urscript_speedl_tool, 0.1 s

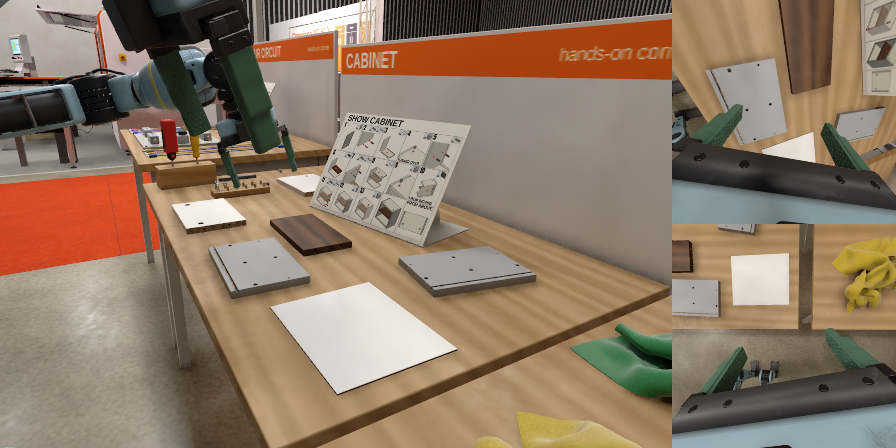R -94 45 376, 26 94 22, 65 0 -76, 110. L -144 195 861, 27 96 3, 96 -27 6, 110. Base. Camera 1139, 0 33 94, 100 -1 0

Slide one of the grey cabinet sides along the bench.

speedl(in_tool([0.000, 0.000, 0.000, 0.00, 0.00, 0.00]), a=5) # right
rq_move(0) # right
speedl(in_tool([0.048, -0.084, -0.013, 0.44, 0.07, -0.60]), a=5) # left
rq_move(0) # left
set_base([0.000, 0.000, 0.00])
